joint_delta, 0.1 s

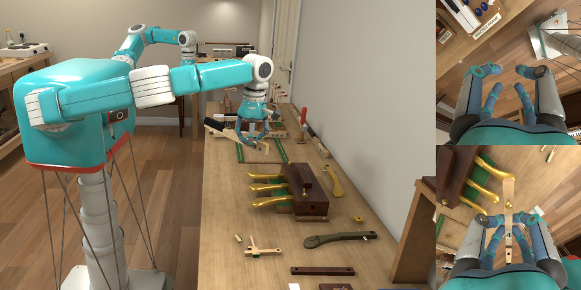R joints 104 36 -86 53 -71 94 39, 585 -167 1071, -1 0 -100, -100 2 1, 15, tips 0 -14 122, 15 0 122, 0 15 122, -14 0 122. L joints 85 114 -72 127 -68 90 -40, 298 443 1069, 1 0 -100, 30 -95 0, 36, tips 0 25 123, 25 0 123, 0 -24 123, -24 0 123. Torso joints 434. Base. Camera 561 -1076 1460, -7 91 -41, 100 9 2

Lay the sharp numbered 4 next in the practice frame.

R500497500496500501499485t500511494i482499490m501485492r516499491 L500498500499500501501501i501500500m500500500r500500500 B475494564
